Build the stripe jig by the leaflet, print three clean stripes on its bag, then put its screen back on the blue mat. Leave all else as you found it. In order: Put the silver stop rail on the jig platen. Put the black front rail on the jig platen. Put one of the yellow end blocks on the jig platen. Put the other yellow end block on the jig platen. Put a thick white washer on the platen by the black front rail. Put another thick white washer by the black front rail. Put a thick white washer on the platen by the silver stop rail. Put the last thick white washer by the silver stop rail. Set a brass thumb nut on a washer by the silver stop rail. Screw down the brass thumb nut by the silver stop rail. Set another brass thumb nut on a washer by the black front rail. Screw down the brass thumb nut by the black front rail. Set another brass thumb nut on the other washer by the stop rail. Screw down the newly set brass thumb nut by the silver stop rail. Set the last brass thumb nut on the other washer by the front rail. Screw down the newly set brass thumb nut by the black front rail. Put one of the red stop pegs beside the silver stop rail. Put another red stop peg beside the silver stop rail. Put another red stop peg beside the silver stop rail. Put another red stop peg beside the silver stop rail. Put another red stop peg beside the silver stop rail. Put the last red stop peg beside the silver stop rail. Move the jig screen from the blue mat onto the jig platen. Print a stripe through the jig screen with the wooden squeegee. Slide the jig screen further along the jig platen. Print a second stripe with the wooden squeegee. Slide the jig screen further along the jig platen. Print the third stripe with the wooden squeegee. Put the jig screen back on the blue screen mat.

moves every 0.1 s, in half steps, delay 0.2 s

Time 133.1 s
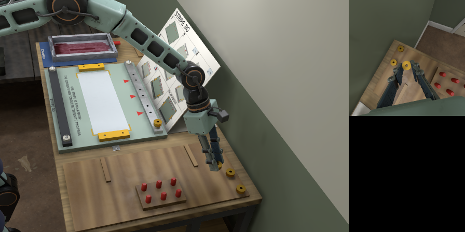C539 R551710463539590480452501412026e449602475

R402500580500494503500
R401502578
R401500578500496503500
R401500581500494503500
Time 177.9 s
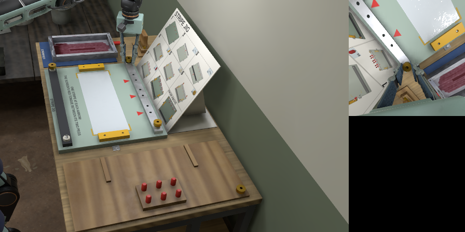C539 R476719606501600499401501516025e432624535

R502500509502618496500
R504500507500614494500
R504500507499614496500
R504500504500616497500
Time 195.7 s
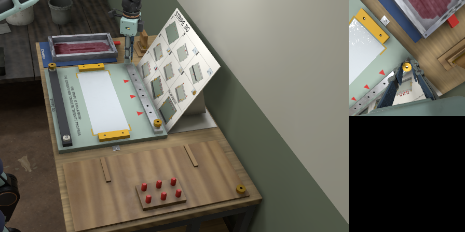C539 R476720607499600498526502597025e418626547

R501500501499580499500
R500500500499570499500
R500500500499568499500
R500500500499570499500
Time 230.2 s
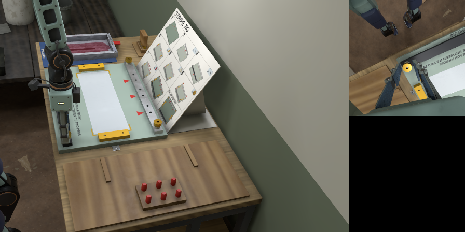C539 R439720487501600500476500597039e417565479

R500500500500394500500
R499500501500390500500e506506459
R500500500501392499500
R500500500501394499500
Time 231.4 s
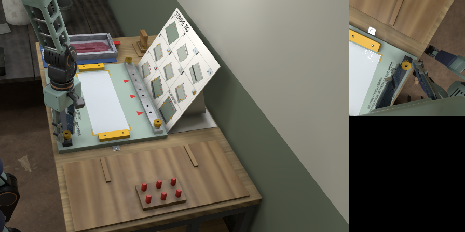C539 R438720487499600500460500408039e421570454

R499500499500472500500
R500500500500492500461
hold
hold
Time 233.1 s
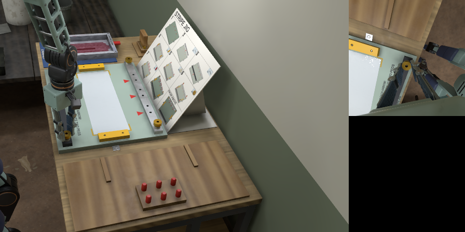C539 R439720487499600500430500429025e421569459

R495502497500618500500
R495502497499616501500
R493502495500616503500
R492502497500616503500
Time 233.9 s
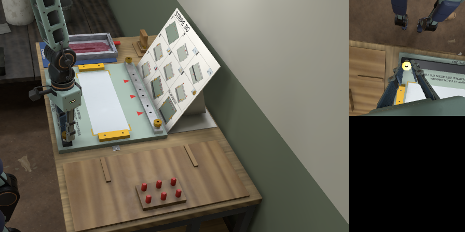C539 R440720487501600501441500581025e418565476

R489502497501614501500
R489502499501614501500
R489502499501616501500
R489502499501614501500e499500511
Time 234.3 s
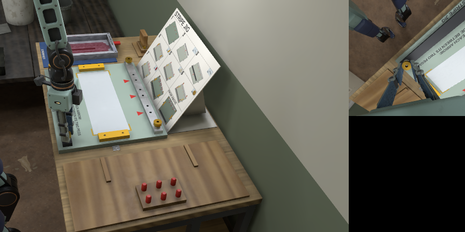C539 R440720487502600500525500597025e417565482

R489502499501616501500e500500508
R490502501503612500500e498502515
R490502501503596500500e498502515
R493502501501580501500e499502514
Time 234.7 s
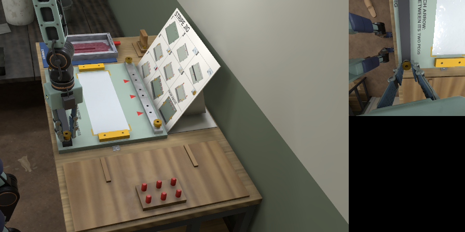C539 R440720487501600499590500543025e416565487

R493502501500572500500
R493502501500568500500
R494502500500570500500
R494502500500570500500
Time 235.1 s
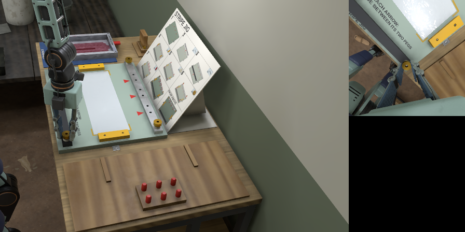C539 R439720487500600499598499480025e415566491

R494502500500568500500
R496502498500568500500
R496502498500568500500
R496502498500568500500
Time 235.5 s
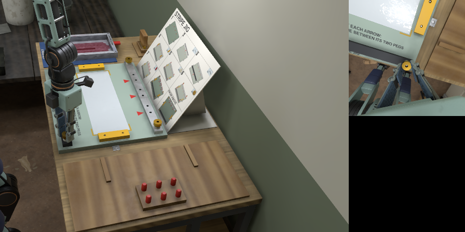C539 R439720487500600499575500434025e415566495

R497502497499570499500
R496502496499570499500
R496502496499570499500
R496502496499566501500
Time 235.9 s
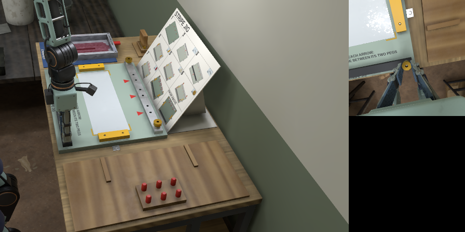C539 R439720487500600500532500405025e414567500

R500500500500494500500
hold
hold
hold
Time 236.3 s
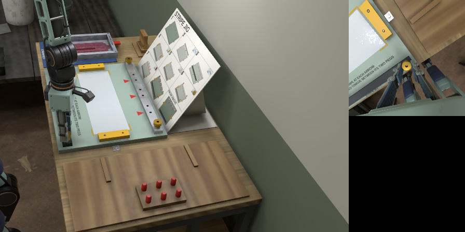C539 R439720488500600500503500400026e413568503

hold
R499500499500496500513
hold
R500500500500498500500
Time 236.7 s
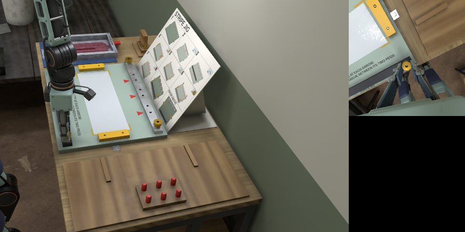C539 R439720488500600500509500400025e413568503

hold
hold
R500490500
R501476499
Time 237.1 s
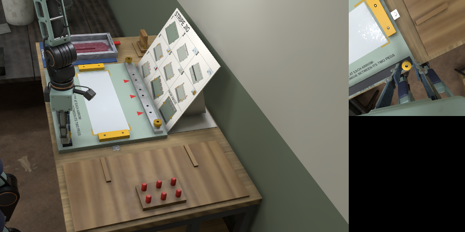C539 R439720487500600500510500400039e413568503

R503462497500498500500
R509454495500496500488
R526464487500492500500
R547482477499484501500
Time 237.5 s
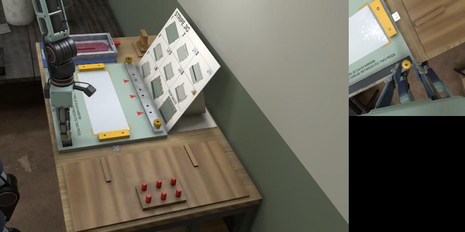C539 R439715487500600500511500401039e408565503

R571494463499474501500
R592500453500468500500
R604500445500464500500
R608502444500462500500
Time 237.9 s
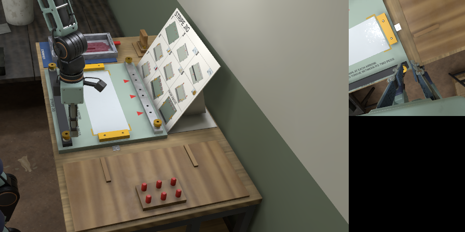C539 R449710482500600500522500403027e409565503

R606502445501462499500
R611500444501460499500
R608500444500460500500
R608500446500462497500
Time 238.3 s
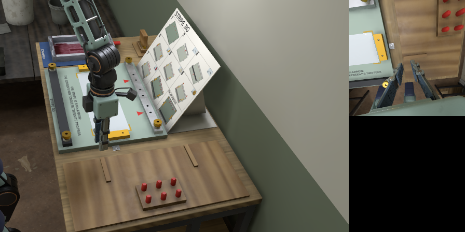C539 R472710470499600501549501413027e423573497

R609500445500462497500
R608500444500462497500
R609502445500462497500
R606500445500462497500
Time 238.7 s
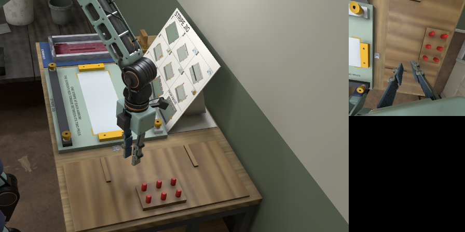C539 R496710458499600501572501431027e437584489

R598500450500466497500
R583502458500472497500
R564510470500478497500
R541522482500486497500
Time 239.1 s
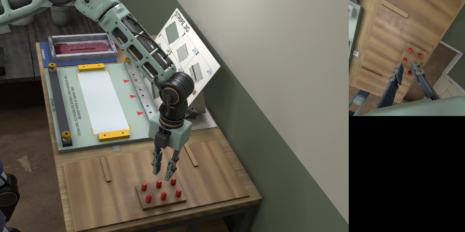C539 R518710446499600501589501454027e448599477

R523526493500492497500
R511522498
R503512500
R500504500
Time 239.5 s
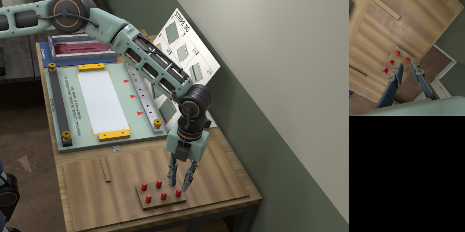C539 R528714442499600501594501465027e453611470

hold
hold
hold
R500506503
R501514504501500499500
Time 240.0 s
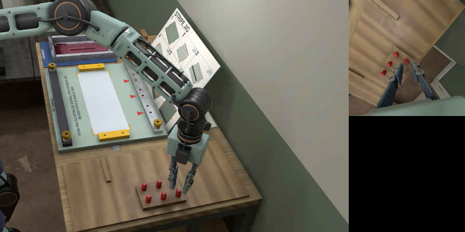C539 R528716441500600501594500465027e453612470

R501520504
R501522501
R500524500
R500524500
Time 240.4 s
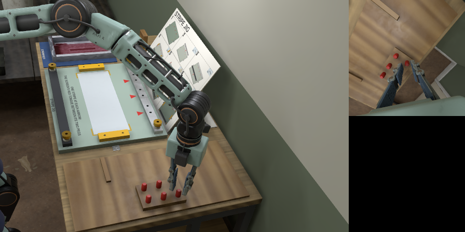C539 R528719442500600501594500466027e453613470

R500518500
R500512500
hold
R500502500
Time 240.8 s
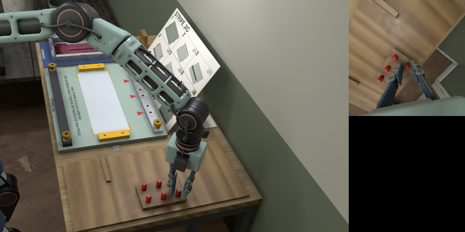C539 R528723442500600501594500465027e454616470

R500500500500500500473
hold
hold
hold
hold
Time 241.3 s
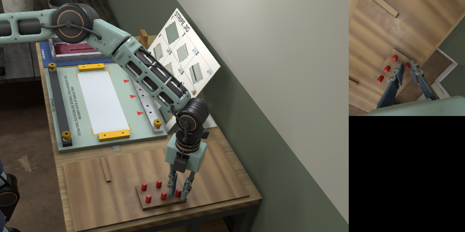C539 R528724442500600501594500465019e454617470

hold
hold
hold
R500488500
R500472500
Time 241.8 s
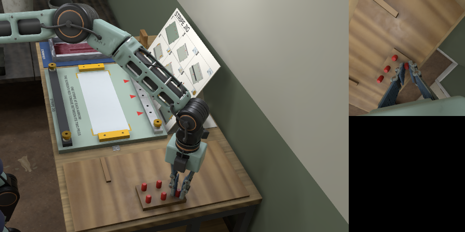C539 R528724442500600501594500465014e454617470

R498450504
R495436512
R491438532
R484454554
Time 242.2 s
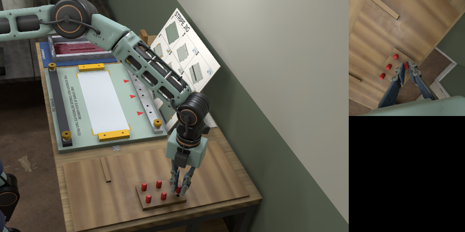C539 R528718443501600501594500465014e453613470

R477476579
R470490599
R465498614
R464500616
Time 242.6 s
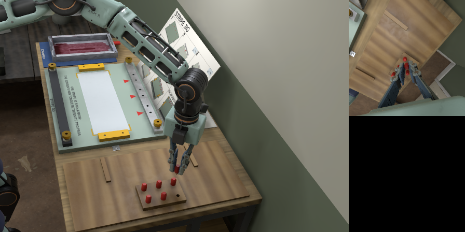C539 R525708454501600501594500465014e449602478

R464500618
R464498618
R464498616
R464500616
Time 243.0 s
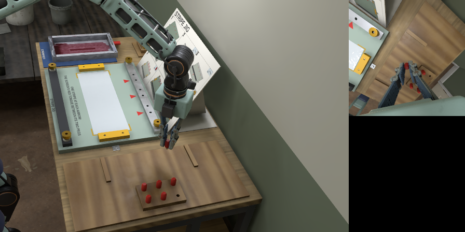C539 R517707479501600501594500465014e442594493

R465500617
R465500620
R464500618
R464500618
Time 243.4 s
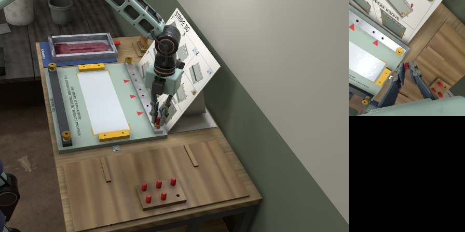C539 R509707504500600501594500465014e435590506

R464498616
R464500618
R465500617
R464500618
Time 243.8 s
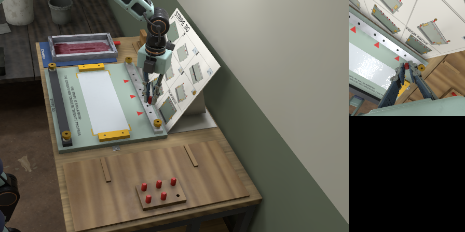C539 R501707530500600501594500465014e428590519

R465500617
R464500618
R465500617
R469502609500500500500
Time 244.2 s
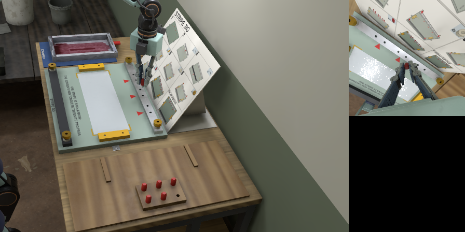C539 R493707556500600501594501465014e422594530

R471508596
R476516578
R484528552
R494538527
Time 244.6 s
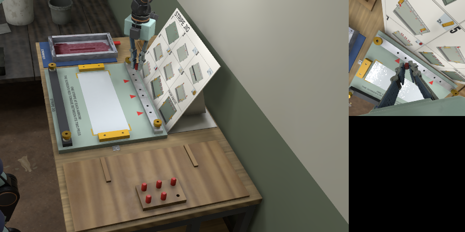C539 R486708579499600500594501465014e417602539

R497538511
R498526504
R500512500
hold
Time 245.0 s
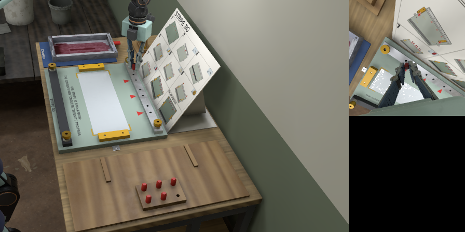C539 R483715587499600500594501465014e418609542

hold
hold
hold
R501502501
R501504504500498500500
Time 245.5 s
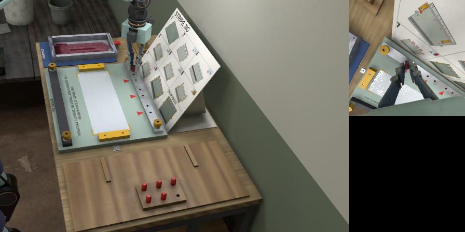C539 R483717587499600501594501465014e418610543

R500506506
R500506503500498500500
R500506500
R500506500
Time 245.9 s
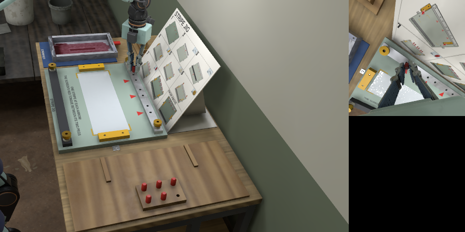C539 R483717588499600500594501466014e418611543

R500506500
R500506500
R500506500
R500508500
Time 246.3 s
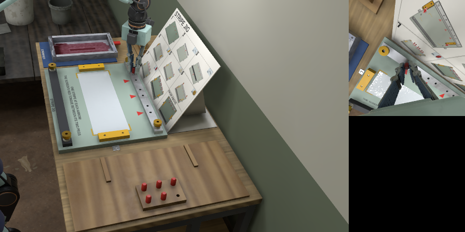C539 R483719588499600500594501467014e418612543

R500508500
R500510500
R500508500
R500508500
